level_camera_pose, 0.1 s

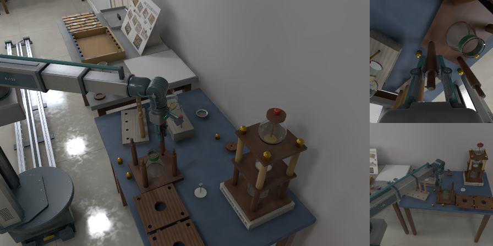R -101 874 907, 0 100 0, -54 0 -84, 21. Camera 1011, 0 67 75, 100 1 0
R475718477500600500446500416021

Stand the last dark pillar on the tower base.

R475720477500600500446500416013
